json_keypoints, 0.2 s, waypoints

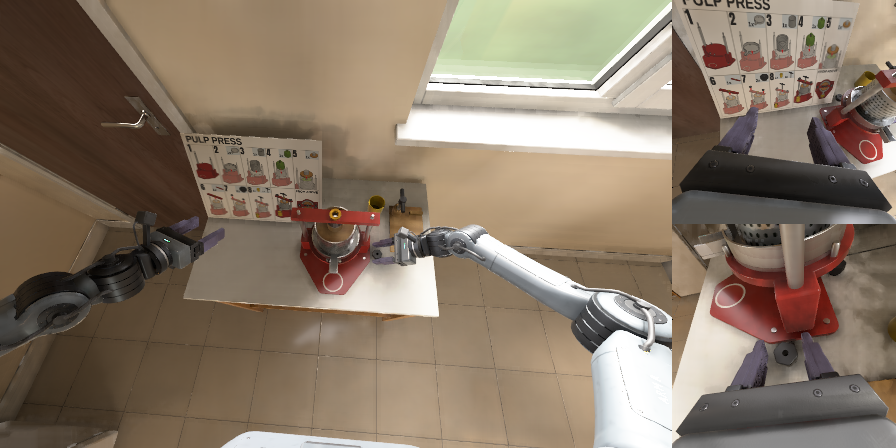R 466 -117 29, -1 78 -63, 100 1 0, 48. L 434 350 238, 74 -27 -61, -34 -94 0, 70. Base. Head 4 66. Camera 219 4 802, 41 3 -91, 7 -100 0
{"right": {"points": [467.2, -210.3, 104.0, 432.2, -117.1, 28.8, 500.6, -116.7, 28.5]}, "left": {"points": [344.7, 382.4, 311.8, 418.8, 308.0, 238.4, 449.2, 392.6, 238.4]}, "base": [0.0, 0.0, 0.000], "head": [0.070, 1.151]}

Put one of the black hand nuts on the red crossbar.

{"right": {"points": [466.8, -209.2, 98.2, 432.1, -116.1, 22.7, 500.5, -115.8, 22.6]}, "left": {"points": [345.1, 382.5, 311.9, 419.1, 308.0, 238.5, 449.5, 392.6, 238.4]}}
